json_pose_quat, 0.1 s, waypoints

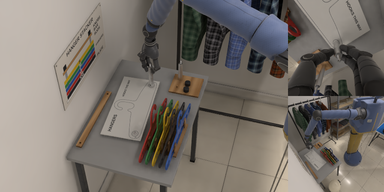R 38 -1066 913, 0 0 -100, -6 -100 0, 11, tips 0 -16 176, 15 19 178, -15 17 178. Base. Camera 1211 302 2504, -45 -55 -71, -75 66 -3
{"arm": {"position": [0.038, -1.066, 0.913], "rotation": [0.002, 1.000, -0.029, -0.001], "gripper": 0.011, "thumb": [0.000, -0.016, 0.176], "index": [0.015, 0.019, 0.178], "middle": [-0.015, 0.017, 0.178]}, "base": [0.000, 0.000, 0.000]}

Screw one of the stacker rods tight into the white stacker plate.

{"arm": {"position": [0.038, -1.066, 0.906], "gripper": 0.000, "thumb": [0.000, 0.010, 0.163], "index": [0.015, -0.003, 0.169], "middle": [-0.015, -0.002, 0.170]}, "base": [0.000, 0.001, 0.001]}
